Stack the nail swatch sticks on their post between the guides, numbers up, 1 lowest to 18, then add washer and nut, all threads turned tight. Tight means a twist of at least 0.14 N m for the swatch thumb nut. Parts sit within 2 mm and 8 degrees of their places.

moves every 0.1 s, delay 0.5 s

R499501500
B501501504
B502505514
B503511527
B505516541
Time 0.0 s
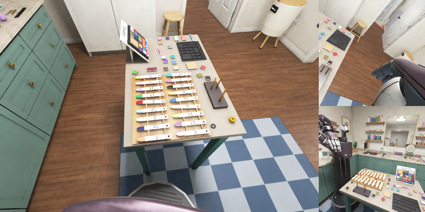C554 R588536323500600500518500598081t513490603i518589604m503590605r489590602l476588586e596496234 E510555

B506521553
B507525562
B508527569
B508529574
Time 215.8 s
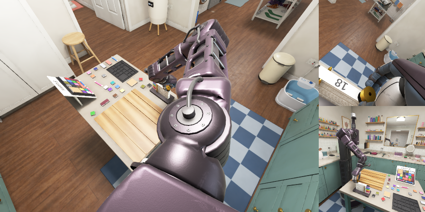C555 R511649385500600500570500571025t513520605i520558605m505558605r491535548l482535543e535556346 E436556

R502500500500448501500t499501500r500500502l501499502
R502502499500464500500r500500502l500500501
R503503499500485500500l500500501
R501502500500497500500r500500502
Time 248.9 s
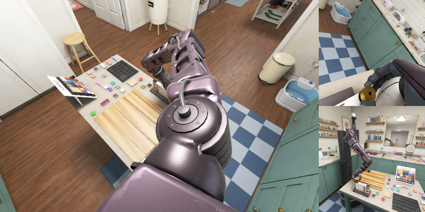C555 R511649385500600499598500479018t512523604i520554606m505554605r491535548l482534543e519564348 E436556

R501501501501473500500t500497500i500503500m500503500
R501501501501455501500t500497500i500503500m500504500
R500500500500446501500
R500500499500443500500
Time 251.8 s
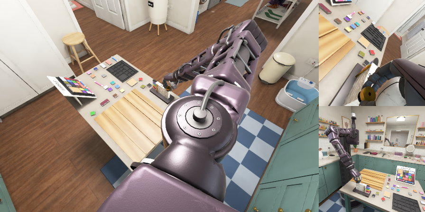C555 R511649385500600500432500574020t512522605i521555606m505555605r492533555l482533550e552553338 E436556

R500502500500547500500i497485495m499488495r500500498l501500498
R500502500500554500500t508531486r500500498
R500502500500556500500r500500498l500500498
R499502500500556499500
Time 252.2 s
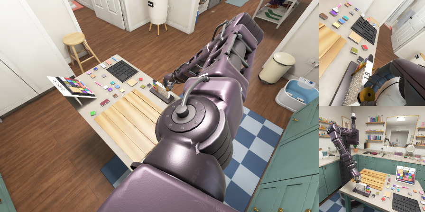C555 R511649386500600500450500587017t511523605i520553605m505553604r492534554l482533549e549550340 E436556

R499502500500557499500i496484494r500500498l500500498
R499502500500552500500e473511508
R499502500500542500500
R499502501500534500500t507531486i498483493r500501499l500501499
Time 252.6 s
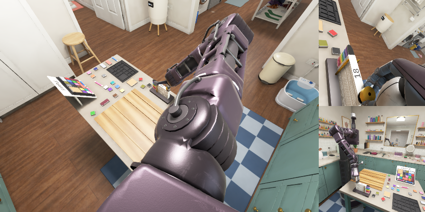C555 R511649386499600500502500600016t510524604i521552605m505552604r492533552l483533547e544552343 E436556

R500502500500531500500
R500502500500530500500
R500502500500530500500
R500501500500530500500t512531486i496485494m500487494r499501499l500501499e484505502
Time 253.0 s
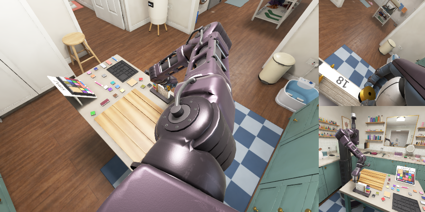C555 R512649385500600500578500562016t511524604i520553606m504552604r492533549l482533545e534559346 E436556

R500501500500531500500e479501503
R500501500501525500500
R499501500501514500500t516531486m499486494r500501499
hold
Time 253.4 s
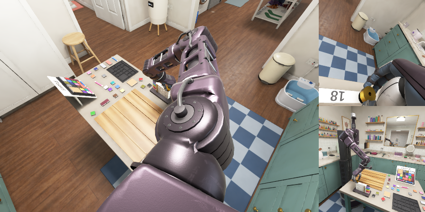C555 R511649385500600500598500521015t508525604i521552605m505553604r492534549l482534544e527562347 E436556

Rt518531486i496485494m498484493r500501499
R500501500
Rt514526490i497487495m499487495
Rt506510497i499494498m501495498e499496501
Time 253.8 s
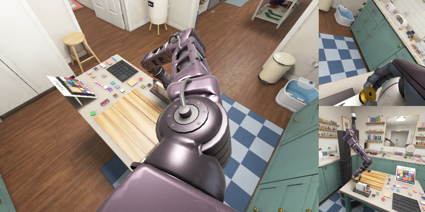C555 R512649385500600499599500485015t505525603i521551605m506554605r491535548l482535543e519564348 E436556

R500501501501499500500t498499500i501499500m502503501
R500501502501495500500t498497500i500502500m501505501e500492501
R500501501500489501500t499495500i500503500m501506500
R500500501500472501500
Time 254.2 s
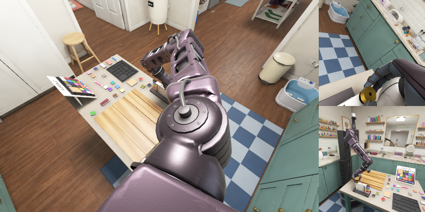C555 R511649385500600499598500478015t507525604i520552605m504553605r491536547l482535543e518564348 E436556

R501500500501454500500m501502500
R501500499501444500500t502499500i499502500m500499500r500500502l500500502
R500500499500443500500t504500501r500499503l500499503
R499500499500443500500t505501501r500498506l500498505
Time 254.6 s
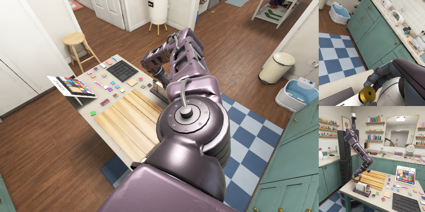C555 R511649385501600500598499481019t506523604i521554606m505555605r491536547l482535543e518563348 E436556

R500500499500445501500t504501501
R500500499500463501500t503501500r500500503l500500502
R501500499501485500500r500500502l501500501
R500501500501497500500r500500502l501500501
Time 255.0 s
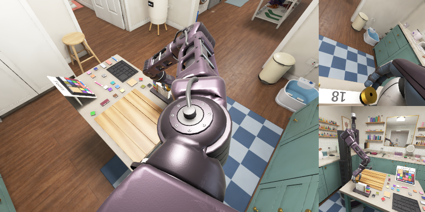C555 R512650385500600500593500536026t506520604i521557606m506559605r491536547l482535543e527559348 E436556

hold
Rr500500502l500500501
Rt501505500i500494500m500496500l500500501
R501500499500501500500
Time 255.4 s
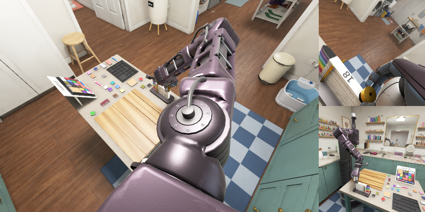C555 R511649385500600499546501589025t511520605i520558606m506558605r492534553l481533548e539555345 E436556

R500501499500502500500t501500500i500494500m500496500
R500501500500503500500t500505499i499497499m499498499
R500501499500508500500t501518495i498491497m499493497r500500498l500500499
R500501499500518500500t503530489i497487495m499489495l501500498
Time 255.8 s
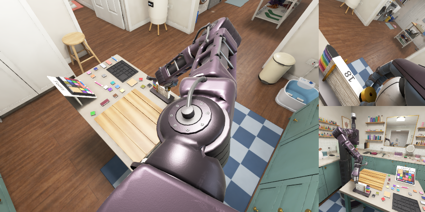C555 R511650385500600500544500590025t512521604i520558606m506558605r492534555l482533549e540555344 E436556

R500501499500525500500t505532486i497484494m500487495r500500497
R500500499500528500500t506532485i497483493m500487494l501500498
R501500499500528500500m499486494r500500498l501500498
R501500499500529499500t510531486m499485493r500500498
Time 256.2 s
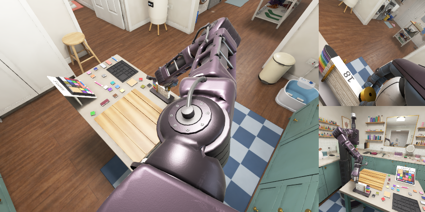C555 R511649385500600500545500589021t512521605i521554606m506555605r492534556l482533550e539555344 E436556

R501500499500529499500t513531486i498484494r500500498l500500498
R501500498500528500500e483502504
R500500498500523500500t518531486m498484493r500500498l500500498
R500500498500513500500
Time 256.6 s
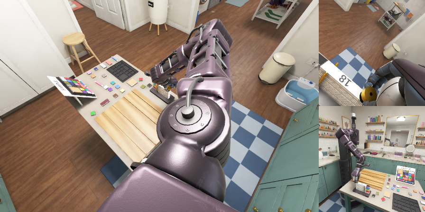C555 R511650385500600500571501571016t508525604i520553605m506554605r492534553l483533548e535557346 E436556

Rt522531486i496488495m497483492r500500498l500501498
hold
Rt522530485i495484493r500501498
Rt523529485m500487493l500501499
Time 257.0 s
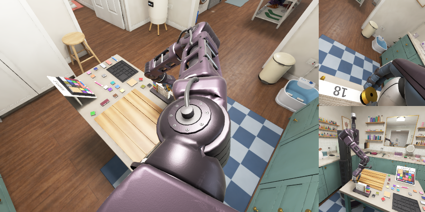C555 R511650385500600500593500537013t502526603i521550605m507554605r492534551l482533546e527559347 E436556

hold
Rt514517495i497490497m501493497
R500500500500500500500t501502500i500499500m501499500r500500501l500499501
R500500500500498500500t499498500i500502500m500502500
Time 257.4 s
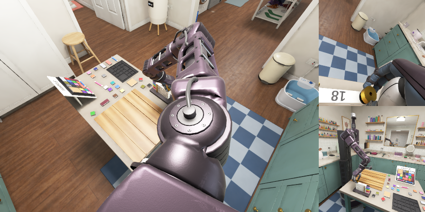C555 R511650385500600500596500527012t502528603i522552605m504552604r492534549l482534544e525560348 E436556

R500500500500493500500t500496500i500504500m499504500
R500500500500482500500t503494500i500506499m500506500r500500501l500500501
R500500500500466500500t508494501i498505500m501507501r500500502l501499502
R501500499500454501500t511496501i498503500m502503500r500499505l501499504
R501501498500448501500t508499501m501499500
R501501498500456500500t504501501m501498500
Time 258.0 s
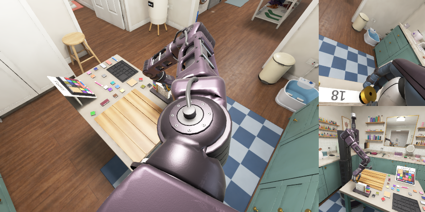C555 R511650385500600500596500528015t501526603i523553606m504553605r492534548l482534543e525559348 E436556

R500501498500476500500i499499500r500500502l500500501
Rl500500502
Rr500500502
hold
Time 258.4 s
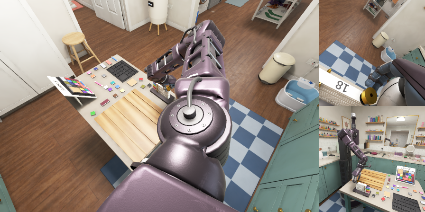C555 R511650386500600500575500566027t508519604i521559605m504560605r492534551l482533546e533557346 E436556

R501500499
hold
Rt501506500i500495500m500496500
R500501499501501500500
